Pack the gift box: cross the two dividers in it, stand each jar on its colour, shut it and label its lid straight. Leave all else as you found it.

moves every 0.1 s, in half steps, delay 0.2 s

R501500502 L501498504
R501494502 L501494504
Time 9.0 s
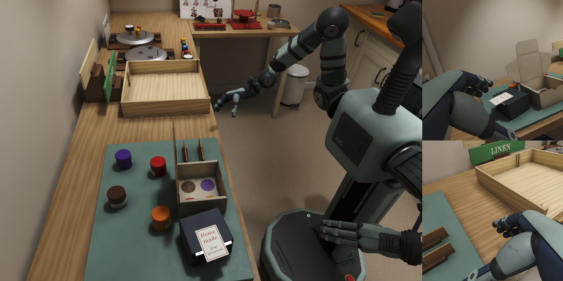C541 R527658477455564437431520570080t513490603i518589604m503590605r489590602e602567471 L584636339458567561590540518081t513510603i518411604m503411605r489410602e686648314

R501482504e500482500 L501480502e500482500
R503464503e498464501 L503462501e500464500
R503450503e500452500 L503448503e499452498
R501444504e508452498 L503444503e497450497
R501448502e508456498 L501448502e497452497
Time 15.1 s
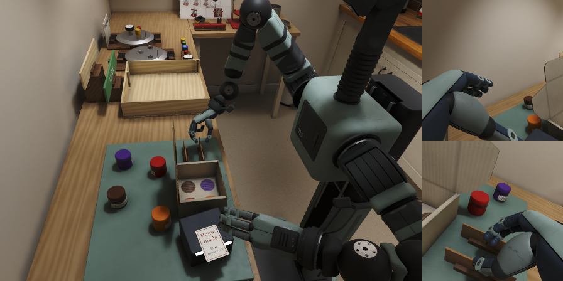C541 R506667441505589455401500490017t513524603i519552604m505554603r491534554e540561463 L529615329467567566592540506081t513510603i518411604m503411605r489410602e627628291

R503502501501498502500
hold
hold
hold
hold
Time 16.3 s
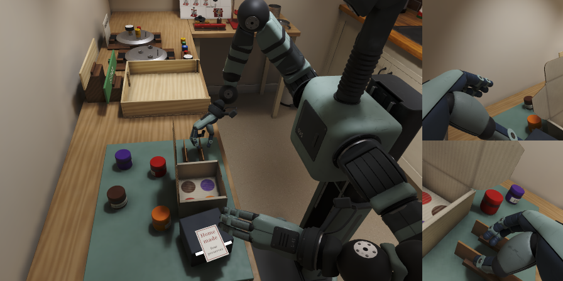C541 R508669440507590458401500484023t513521605i520557605m505557605r492534555e539562462 L529615329467567566592540506081t513510603i518411604m503411605r489410602e627628291

R500534500t500506500i500496500m500495500
R500530500t500505500i500496500m500495500
R501522502t500505500i500496500m500495500
R501512502t500505500i500496500m500495500
Rt500505500i500496500m500495500
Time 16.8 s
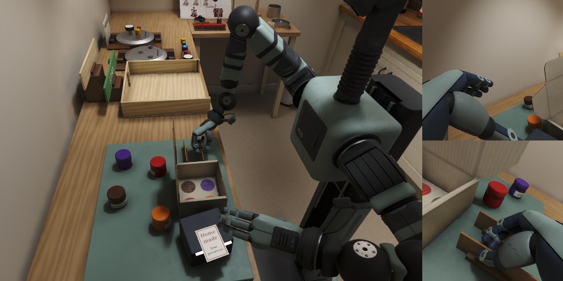C541 R507677439507590458401500484007t513530605i520551605m505549605r492534555e533569464 L529615329467567566592539506081t513510603i518411604m503411605r489410602e627628291

Rt500505500i500496500m500495500
Rt500501499i500496500m500499499
R503500503i500495500m500500499
R503496503t500506499i499500500m500497499
R503482501t501511497i499499499m499495498r500500499
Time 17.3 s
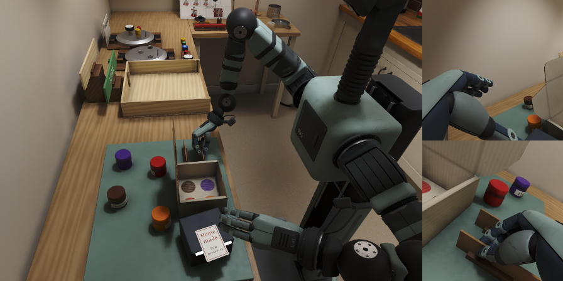C541 R507677439507590458401500484001t513532605i521546606m506546605r492534555e532570465 L529615329467567566592540506081t513510603i518411604m503411605r489410602e627628291

R499462498498502501500t501512496m499495498r500500497
R497434484495504506500t501510497i499496499m499494498
R494410466490506509500i499496498
R491404438489506512500i499495498r500500498
R492416413490506509500r500500498e592454406
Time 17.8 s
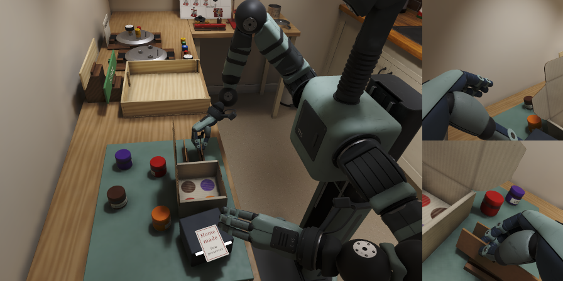C541 R506665436503589454401496487000t513535605i520547606m505546606r492534553e543559460 L529615329467567566592540506081t513510603i518411604m503411605r489410602e627628291

R497444390497502503500e590470407
R501470376505498494500r500500498e577482430 L500500500
R506484377508494491500e555492454
R509488386508494491500e529498472
R509492414504496492500t500509497m500495497r500501499e509500489
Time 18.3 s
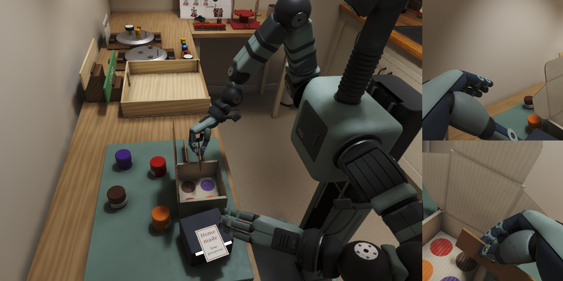C541 R506652407503589455401496486000t513535605i520547605m505545606r492534550e564552441 L529615329467567566592540506081t513510603i518411604m503411605r489410602e627628291

R506492444503498495500e496500501
R503496476e495502504
Re498500501
hold
hold
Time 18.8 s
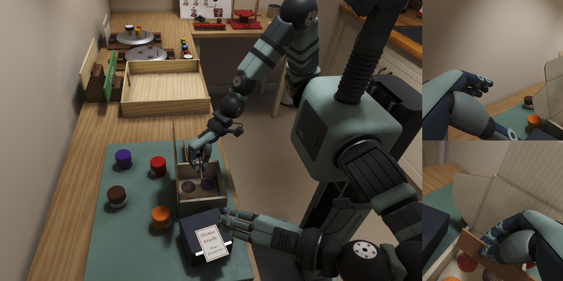C541 R507651394508590458401501484000t513535605i520547605m505545606r492535549e564552440 L529615329467567566592539506081t513510603i518411604m503411605r489410602e627628291

R503512501501500504500e485506500
R503530501502498508500e467514502
R501552504503498510500e447526498
R501568504503498510500e432540496
R503576501e421550502
R501572502e419554509
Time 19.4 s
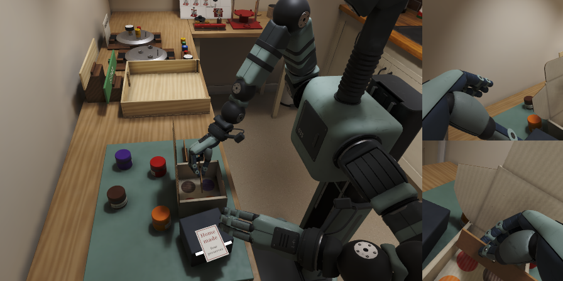C541 R507659394503591459402496483000t513535605i520547605m505545606r492535549e555556440 L529615329467567566592540506081t513510603i518411604m503411605r489410602e627628291

R501562504501500502500e430552509
R501550504e444548509
R503534503e466534504
R503518501 L503498503
R503506501
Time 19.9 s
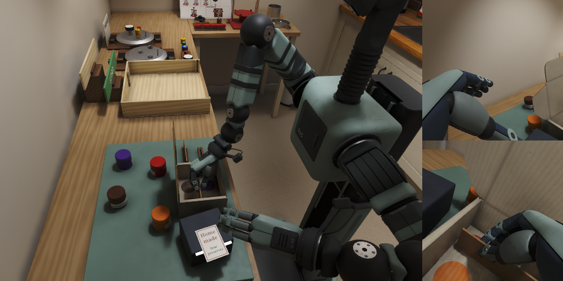C541 R507675394502592460402494482000t513535605i520547605m505545606r492535549e538569442 L529615329467567566592539506081t513510603i518411604m503411605r489410602e627628291

hold
hold
Rt500504499i500498500m500497499
Rt500501500i500499500m500499500
R501500502t500499500i500501500m500501500
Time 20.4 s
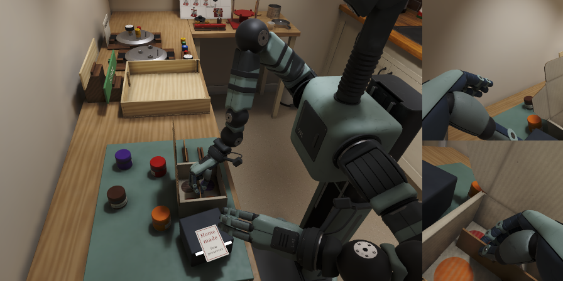C541 R507677394502592460402494482000t513534605i520547605m505546606r492535549e538569442 L529615329467567566592540506081t513510603i518411604m503411605r489410602e627628291

hold
Rt500499500i500502500m500501500
Rm500502500
Rt500495500i500505500m500505500
Rt500492499i500507500m500507499r500499503
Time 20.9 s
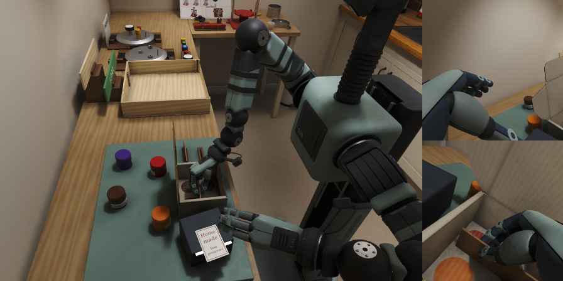C541 R507677394502592460402494482003t513532606i520549606m505547606r492535549e538570442 L529615329467567566592540506081t513510603i518411604m503411605r489410602e627628291

Rt500494499i500505500m500504499r500499505
Ri500501500
Rr500500504
Ri500498500
hold
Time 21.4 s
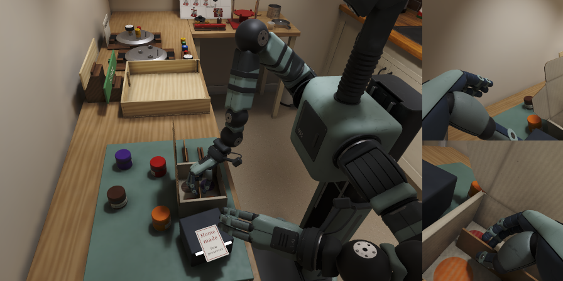C541 R507677394502592460402494482015t513526605i520554606m505553605r492534554e538570442 L529615329467567566592540506081t513510603i518411604m503411605r489410602e627628291

hold
hold
R503482501t500497500i500503500m500503500
R502464506t500496500i500504500m500504500
R498446520508498504500
R494438540518496509500
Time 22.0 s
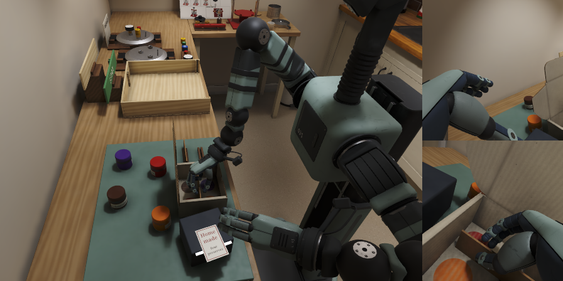C541 R507674394501592460402494482019t513524605i520555606m505555605r492534555e540567443 L529615329467567566592539506081t513510603i518411604m503411605r489410602e627628291

R485438572530494516500
R479452601540494521500
R471472616543496516500
R465494616537502505500
R461522609525508492500
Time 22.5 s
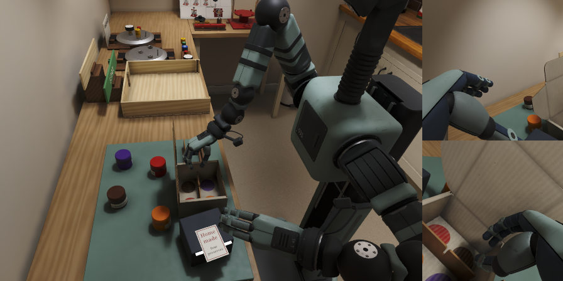C541 R502661414490598486404487475022t513522605i520556606m505557605r492534555e552555451 L530615329466567566592540506081t513510603i518411604m503411605r489410602e627628291

R461540596514514483500
R470540572507514483500
R483528545503510489500
R496512520500506494500
hold
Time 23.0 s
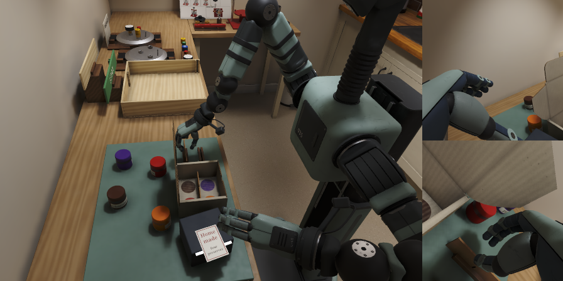C541 R493669436500600500402500483022t513522605i520556606m505557605r492534555e544558460 L529615329467567566592539506081t513510603i518411604m503411605r489410602e627628291

hold
hold
hold
R501500502 Li499500500m500506500r500501500
Li498500500m500528495r500517501
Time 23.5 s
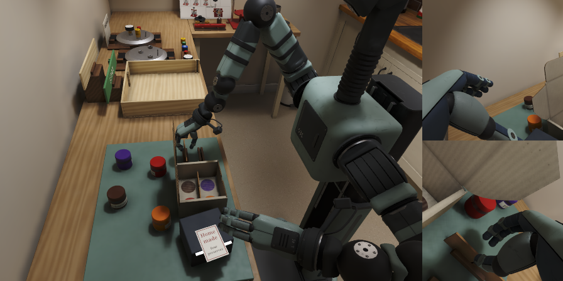C541 R493669436501600499401501484022t513522605i520556606m505557605r492534555e544559461 L529615329467567566592540506081t513510603i518411604m503411605r489410602e627628291

Li496500500m501547477r501544490
Li496500500m502543464r502553464
Lm503523467r502536457
Lr501512466
Lm500502493
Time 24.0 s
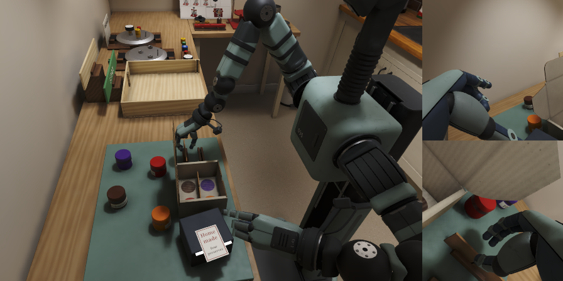C541 R493669436501600499401501484022t513522605i520556606m505557605r492534555e544559461 L529615329467567566592540506061t513510603i513412604m505462572r491466571e627628291

Lm500501495r500500494
R501500502t500503500i500497500m500499500 L501500502t500499501i500502501
R501508502t500506500i500494500m500495500 L494510502496506501500t500495501i500504501
R501516502i500494500 L484526501490512501500
R501528502t500505500i500494500m500495500 L463548501482524503500t500496501i500503501
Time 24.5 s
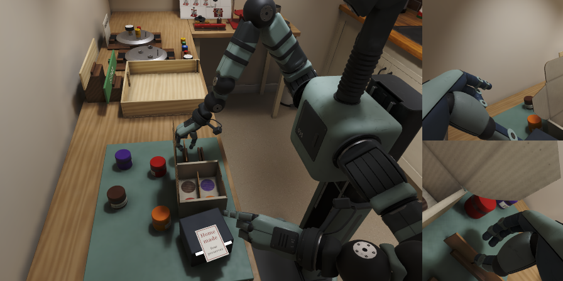C541 R493670436501600499401501484017t513524605i520554606m505555605r492534555e543559461 L529616329467568566592540504058t513509604i513415605m505464563r491466556e627627291

R500534500t500505500i500494500m500495500 L447568504475534506500t500493502i500506502m500500498r500499498
R500532500t500505500i499493500m500495500 L437580511470542505500t500499500i499500500m500499500r500499500
R501524502501498502500t500505500i499493499m500495500 L434580523468544506500t500501500i500501500
Rt500505500m500495500 L434574535467546508500t500498500i500505500m500500499r500500499
R503504503500500500500t500500499i500498499m500495500 L435568546467546508500t500501500i500498500m500501500r500501500
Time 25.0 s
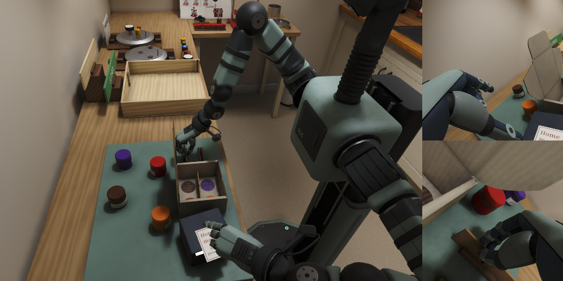C541 R492677436500600500401500483002t513531605i520545606m505547605r492534555e538564459 L515634330484581557586540468050t513504605i513418606m505463562r491466555e613615287

R503500503t500504498i499497499m500499499 L436562558466544506500
R503498503t501509496i499495498m500499498r500500498 L435558568466544506500t500502499m500500501
R503484503t501510497 L435552579467546508500r500500501
R503466503500498500500t501508498r500500497 L435548587467546508500
R513440507502486499500 L439546592467544508500
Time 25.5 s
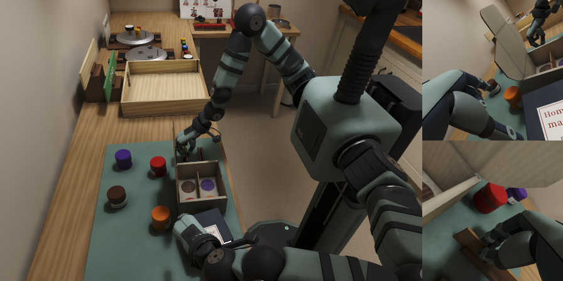C541 R493677436500600500401500484000t513532604i520544606m506545604r492534554e538564459 L498652344499594534561528426051t513504605i513417606m505464562r491467555e581600294

R522418510503474497500r500500498 L441544594467544508500
R532408515505460496500 L443542591468542506500
R540410513505450496500m499497499r500500498 L448536583470540505500
R542422495503444497500 L461528562478530505500
R541436470501444497500 L477518541487518504500
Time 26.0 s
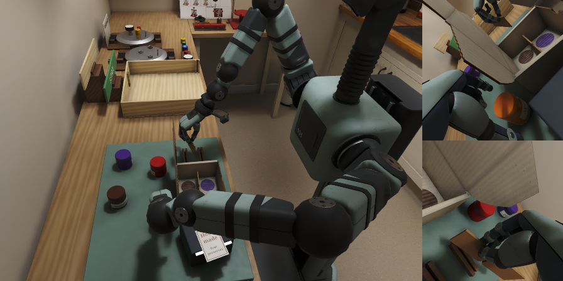C541 R498657438502600503409503458000t513533604i521544605m506546605r492534551e555551472 L482664366502600506525505403052t513505604i513417606m505464562r491466556e550594319

R541454437499444498500r500501498 L490508516
R540468412496444499500 L499502503499502503500
R537480398494444500500
R533486398492444500500 L502498499
R528494409492444500500
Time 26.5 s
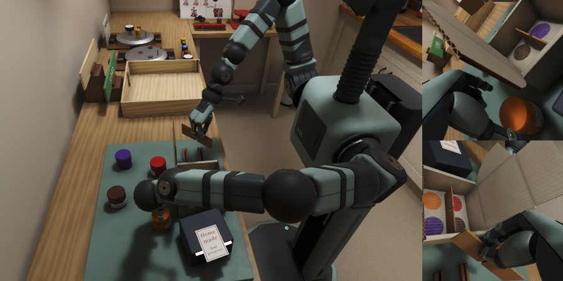C541 R508646422501600502442502419000t513533604i521544605m505546605r492535548e561549477 L479667371500600500516500401052t513505604i513417606m505464562r491466556e545594327

R522502424494444502500
R513510440498444501500
R506516452500446500500
R498522467500448500500
R495524478500452500500
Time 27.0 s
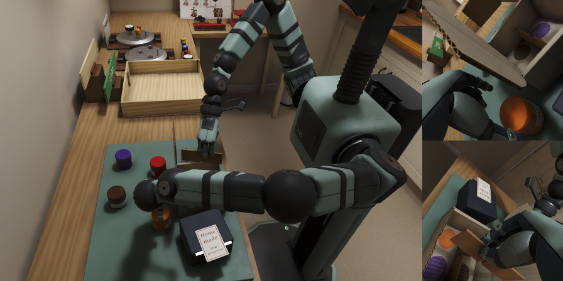C541 R513647403500600499489499401000t513533604i521544605m505546605r492535548e549554470 L479666371500600500516500401052t513505604i513417606m505464562r491466556e545594327

R495520489500464500500
R499512496500478500500
R500504500 L504498501
R503500501500498500500
hold
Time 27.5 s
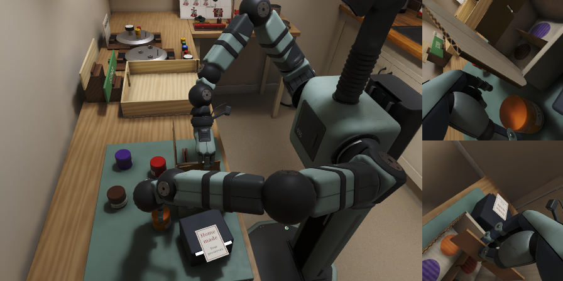C541 R512651399501600499517499401000t513533604i521544605m505546605r492535548e542560466 L479667371500600500517500401052t513505604i513417606m505464562r491466556e545594327

hold
hold
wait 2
L505498503
Ri498494498r500501500
hold
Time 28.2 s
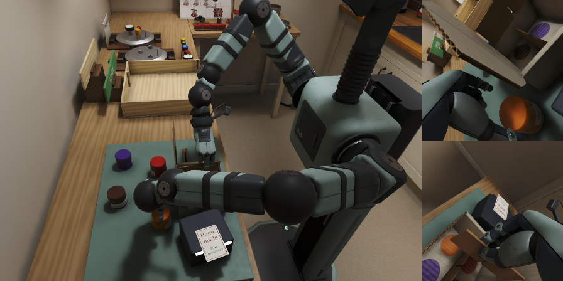C541 R512651400501600499517499401000t513533604i521544605m505546605r492535548e542560466 L479667371500600500516500401052t513505604i513417606m505464562r491466556e545594327

hold
R500510500500506500500
R500524500498514501500
R502542499497522499500
R502552499497524499500
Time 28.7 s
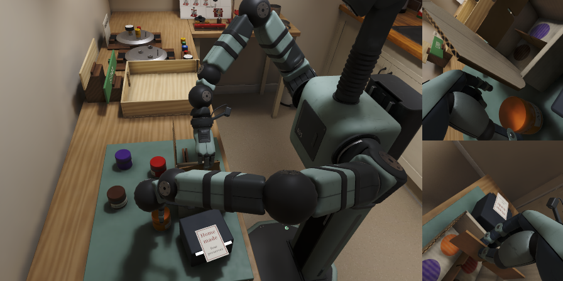C541 R512654399501600499512499401000t512533605i520543606m505546605r492536548e541560465 L479667371500600500517500401052t513505604i513417606m505464562r491466556e545594327

R500550500498516501500
R501540502
R503528501
R504520501
R503520501
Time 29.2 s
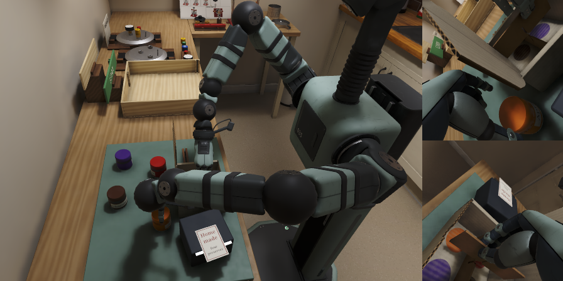C541 R511665399501600498501498400000t512533605i520543606m505546605r492536548e536565463 L479667371500600500517500401052t513505604i513417606m505464562r491466556e545594327

R503524501500498500500
R503528501500496500500
R503530503500496500500
R503530503
R503528501500498500500
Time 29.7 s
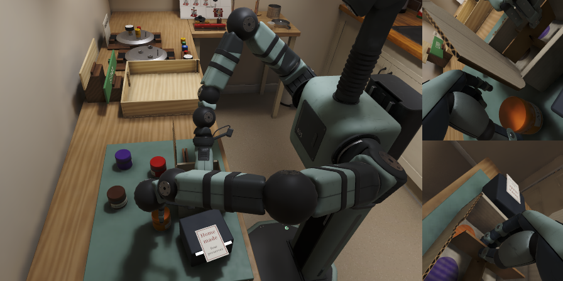C541 R512672399501600497503497400000t512533605i520543606m505546605r492536548e533570462 L479667371500600500517500401052t513505604i513417606m505464562r491466556e545594327

R503520501
R501512502
R503506501
hold
hold
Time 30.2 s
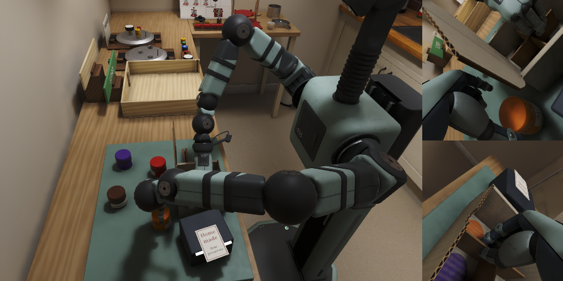C541 R512677399501600497504497400000t512533605i520543605m505546605r492536548e530573460 L479667371500600500517500401052t513505604i513417606m505464562r491466556e545594327

Rt501504499i499498499m500499499 L502514499t500496500i500502500
Rt501500500i501500500m500499500 L501530497t500492500i500506500
Rt500499500i500501500m500501500 L501540497499500498500t500490500i500509500
L502536499t500489500i500510500e489532504
Rt500499500i499501500m500502500 L503522501t500495500i500509500
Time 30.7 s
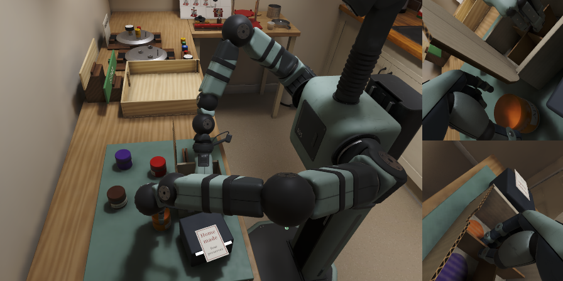C541 R512677399501600498504497400001t512531605i521544606m505546605r492536548e530573460 L479672370500600500516500401042t513498604i513423606m505464562r491466556e544596327

Rt500499500i500502500 Lt500495500i500503500
Rt500495500i500505500m500505500 Lt500499500
Rt501492500i500510500m500508500r500499503 Lt500492500i501506500m500500499r500500498
Rt501492500i500511500m500508500r500498505 Lt500487499i501512499m500500497
R501496502r500499505 Lt501484499i501514499r500500497
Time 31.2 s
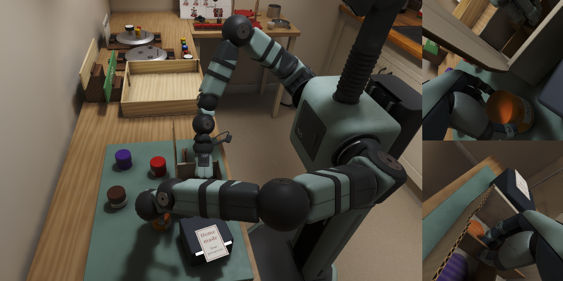C541 R512677399501600498504498400011t512527605i520549605m505552605r492535549e530573460 L479675370501600500517499401033t513492605i513429606m505463562r491466555e543599327

R501484502t500498500r500499504 Lt501483498i501516498m500500497
R501468504i500501500 L503496501t501483498m500500497r500500498
R498450513 L503482501r500500498
R492436530499504498500 L503462497m500500497r500500498
R484432562500508494500 L511436480502492499500
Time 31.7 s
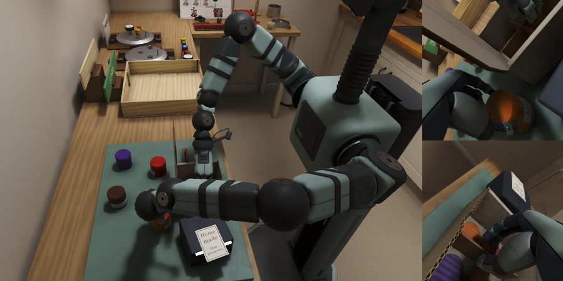C541 R511671400501600498504497400022t513522605i520557606m505557605r492534555e533569462 L479674370501600499516499401031t513490605i513430606m505463557r491466552e544598327

R474436590501512491500 L519416459506482498500m500500497r500499498
R470440604501514491500 L526406435510474497500
R468442604500514492500 L531406419511468496500
R467442602500514492500 L535410411511466495500m500499499r500499498
R465442603501516489500e530498570 L535410411511466495500
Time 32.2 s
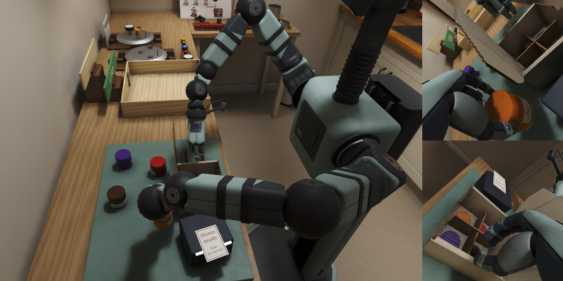C541 R504655422507600497493498400022t513522605i520557606m505557605r492534555e542561481 L483654358502600506533505406031t513490605i513430606m505463554r491465549e556589315

R463444604501516489500 L534410414511464495500
R456450602500518485500 L537410417511462495500
R437470580496526480500 L547410429511458495500e572490461
R421496550494534475500 L556418451508456493500
R422532497492534473500 L559458509503462495500
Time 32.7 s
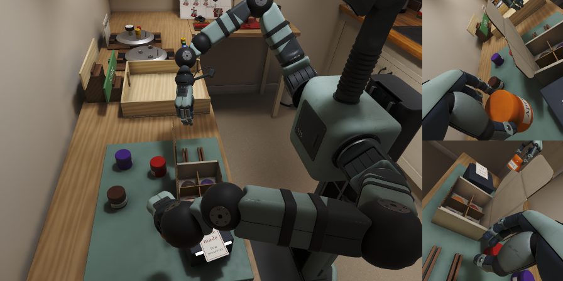C541 R492642447519598494476498403022t513522605i520557606m505557605r492534555e547564496 L493630336502599516564511424032t513490605i513430606m505462553r491465548e576584302

R429558453490532476500 L557502570495472497500
R441574426490528480500 L545534605489482499500
R451576417490524482500 L536546615489492499500
R460572418491520484500 L530554616489498499500
R466564425492518488500 L529556614489498499500
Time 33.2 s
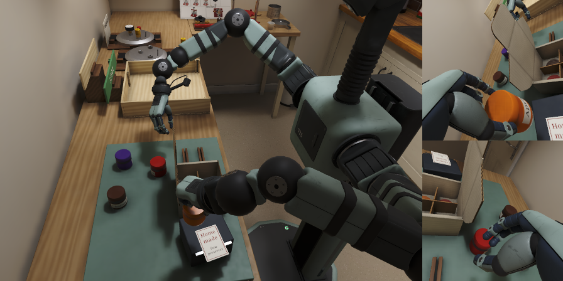C541 R475655435536591479451500413022t513522605i520557606m505557605r492534555e529582492 L505631352501599513580507440032t513490605i513430606m505462553r491465547e585584298

R476548443493514492500 L529554614489498499500
R485530465494508495500 L529554614490498501500e427476554
R495512485497504499500 L528552611490498501500e422478566
R501502496 L525548601492498500500
L519534576494498500500
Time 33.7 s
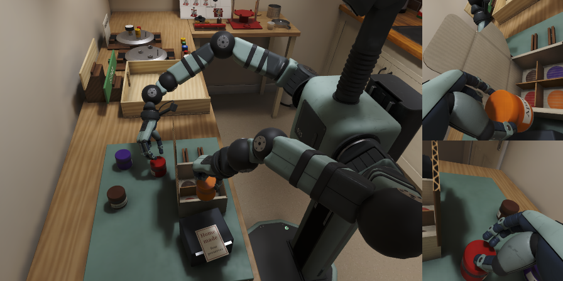C541 R469667422541587471442500418022t513522605i520557606m505557605r492534555e521594485 L512646381501600503581501441032t513490605i513430606m505462553r491465547e570578310

L512520546
L508508520
L506502505500500500500
hold
hold
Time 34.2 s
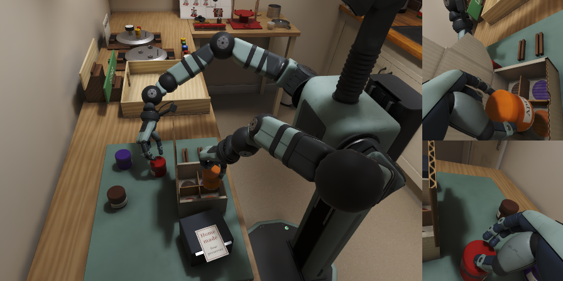C541 R469667422541587471442500418022t513522605i520557606m505557605r492534555e522594485 L515652393501600500581499442032t513490605i513430606m505462553r491465547e561575320

hold
hold
L501496497
R504498499
hold
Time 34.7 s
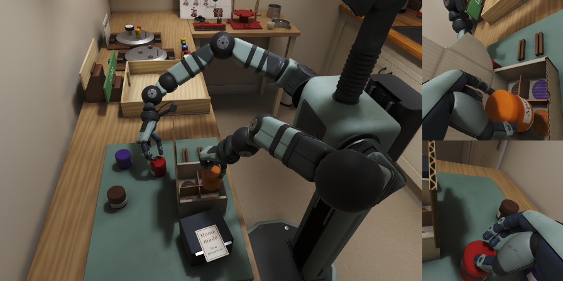C541 R469667422541587471442500418022t513522605i520557606m505557605r492534555e522594485 L515652392501600500581499442032t513490605i513430606m505462553r491465547e561575320

hold
hold
Rt500497500i500503500m500503500 L503514501
Rt500494500i500506500m500506500 L503534503
Rt500491500i500509500m500509500 L503558501t502483498m500500499r500499499
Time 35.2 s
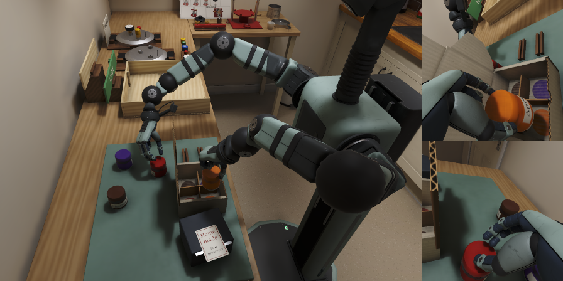C541 R469666422541587471442500418023t513521605i520557606m505557605r492534555e522594485 L515653392501600500581499442032t513490605i513430606m505462553r491465547e561575320

Rt500489500i500511500m500510500 L503572501
Rt500488500i500511500m500511500 L502574499
Rt500488500i500511500m500511500 L502564499e469548501
Rt500488500i500511500m500511500 L502544499
Rt500489500i500511500m500511500 L504524499
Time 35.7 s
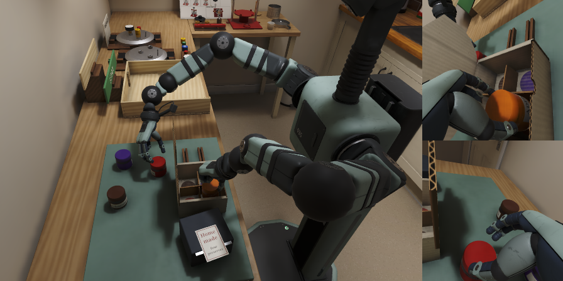C541 R469667422541587471442500418054t512506605i520573606m505573605r492534555e522594485 L515670392501600500581499442032t514490605i513430606m505462552r491464547e553585321

L504508499
hold
L503498501
hold
hold
hold
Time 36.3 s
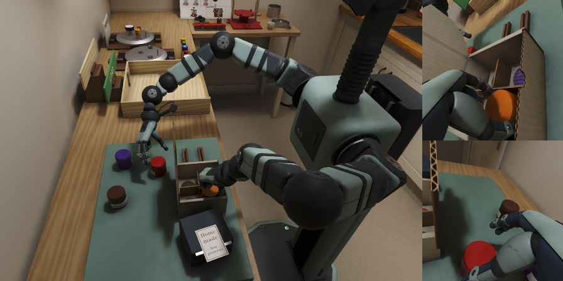C541 R469666422541587471442500418076t512495605i520584606m505583605r492534555e522594485 L515673392501600500581499442032t514490605i513430606m505462552r491464547e552587321

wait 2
Rt500499500i499501500m500495500
Rt500498499i496502499m499477494
Rt500496499i494504499m499459476
Rt500496499i494504499m500462464
Ri498503499m500478468
Rt500498499i498501499m500493482
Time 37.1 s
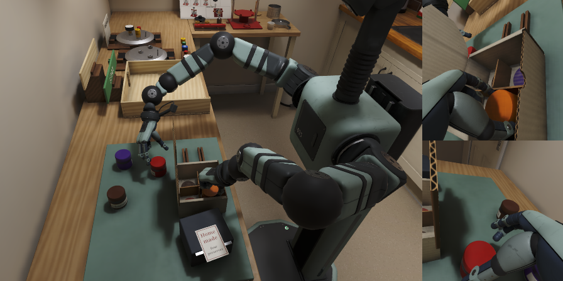C541 R469667422541587471442500418063t512492604i516587605m505550591r492534555e522594485 L515673393501600500581499442032t514490605i513430606m505462552r491464547e552587321

Rm501498494
Rm501499495
hold
hold
hold
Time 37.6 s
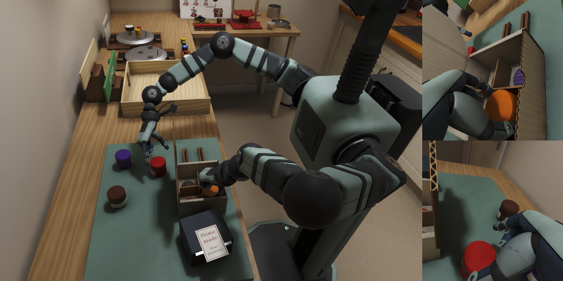C541 R469667422541587471442500418058t512490603i513586605m505536564r492534555e522594485 L515673393501600500581499442032t514490605i513430606m505462552r491464547e552587321

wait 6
Lt500483497
hold
hold
hold
hold
hold
